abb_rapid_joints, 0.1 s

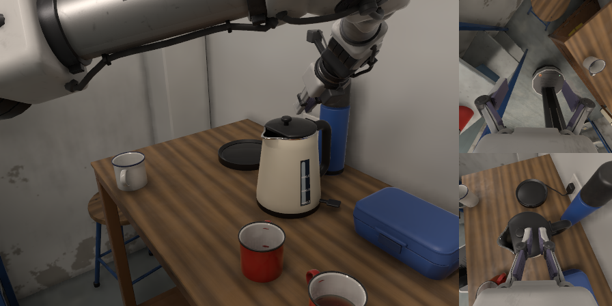R joints 153 73 88 -26 -33 -65, 564 -571 252, 60 36 -71, 51 -86 -1, 12. L joints 131 0 62 0 -69 0, 679 245 378, 0 0 -100, 0 -100 0, 96. Torso joints 744. Camera -247 -579 528, 88 19 -43, 20 -98 -4
T_ROB_R: MoveAbsJ [153.1,72.7,88.0,-26.4,-32.7,-65.1], vmax, fine, tool0;
T_ROB_R: g_MoveTo 12.2;
T_ROB_L: MoveAbsJ [131.3,0.1,62.2,0.1,-68.9,-0.1], vmax, fine, tool0;
T_ROB_L: g_MoveTo 96.0;
Set_torso [743.8];

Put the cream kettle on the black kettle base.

T_ROB_R: MoveAbsJ [138.5,65.6,74.2,1.4,-38.3,-88.6], vmax, fine, tool0;
T_ROB_R: g_MoveTo 41.1;
T_ROB_L: MoveAbsJ [131.0,0.1,61.8,0.1,-69.0,-0.1], vmax, fine, tool0;
